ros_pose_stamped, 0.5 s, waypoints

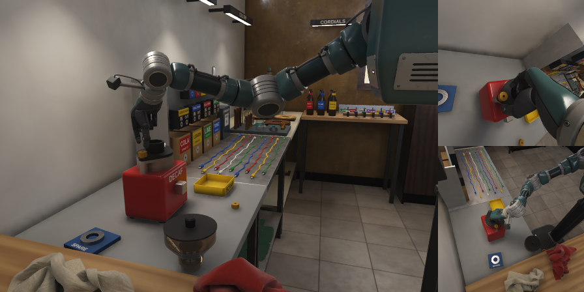R 673 -65 965, 0 0 -100, 78 -63 0, 30, tips 15 15 124, 15 78 126, 6 43 74, -10 40 66, -21 39 59. Base. Camera 183 680 1167, 32 -92 -25, -94 -33 -1
pose: {position: {x: 0.6735, y: -0.0654, z: 0.9648}, orientation: {x: -0.903, y: -0.430, z: -0.001, w: 0.002}}
gripper: {position: 0.0302}
thumb: {thumb_x: 0.0152, thumb_y: 0.0155, thumb_z: 0.1245}
index: {index_x: 0.0152, index_y: 0.0779, index_z: 0.1255}
middle: {middle_x: 0.0058, middle_y: 0.0434, middle_z: 0.0737}
ring: {ring_x: -0.0098, ring_y: 0.0401, ring_z: 0.0659}
little: {little_x: -0.0214, little_y: 0.0391, little_z: 0.0593}
base: {forward: 0.0000, left: 0.0000, turn_left: 0.000}

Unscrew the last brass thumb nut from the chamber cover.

pose: {position: {x: 0.6760, y: -0.0666, z: 0.9358}, orientation: {x: -0.905, y: -0.426, z: -0.005, w: 0.002}}
gripper: {position: 0.0209}
thumb: {thumb_x: 0.0153, thumb_y: 0.0225, thumb_z: 0.1245}
index: {index_x: 0.0153, index_y: 0.0708, index_z: 0.1256}
middle: {middle_x: 0.0058, middle_y: 0.0433, middle_z: 0.0731}
ring: {ring_x: -0.0099, ring_y: 0.0404, ring_z: 0.0660}
little: {little_x: -0.0212, little_y: 0.0392, little_z: 0.0594}
